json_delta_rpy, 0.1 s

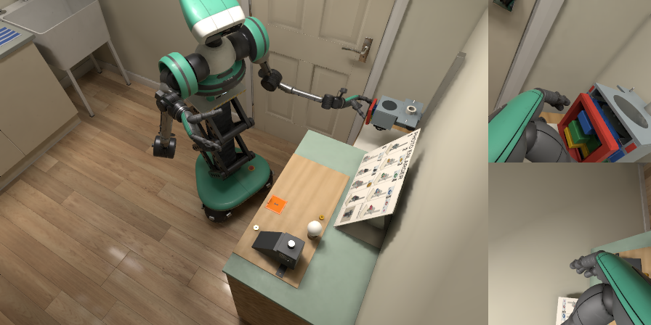R 474 -303 1317, 74 65 16, 64 -63 -43, 96, tips 15 -12 123, 21 106 124, 4 106 125, -13 107 122, -28 104 102. L 526 573 870, 88 31 -36, 33 -94 0, 96, tips 15 13 123, 23 -106 124, 6 -106 125, -10 -40 66, -22 -39 59. Base. Camera 1075 -643 2064, -48 35 -81, 63 77 -4

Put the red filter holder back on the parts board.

{"left": {"position": {"x": 3.8, "y": 1.2, "z": -1.7}}}
